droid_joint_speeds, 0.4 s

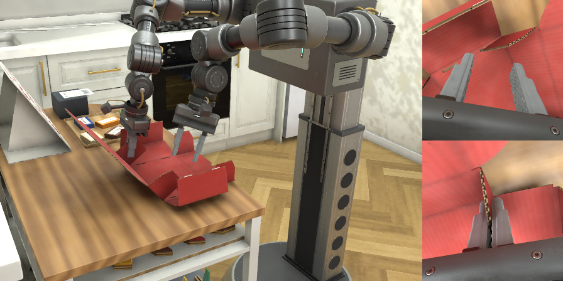R joints 98 7 -125 80 -58 4 -10, 607 -121 49, 16 -6 -98, -10 -99 4, 2. L joints 103 12 -113 107 -72 -15 54, 554 112 125, 37 5 -93, 72 -64 26, 44. Torso joints 781. Base. Camera 1123 1066 657, -51 -76 -41, -83 56 1

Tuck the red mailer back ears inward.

[-0.01, -0.07, -0.05, 0.48, -0.12, -0.84, 0.70, 1.00, -0.06, 0.05, 0.11, -0.25, -0.02, 0.39, 0.35, 0.56, 0.002, 0.000, 0.000, 0.000]
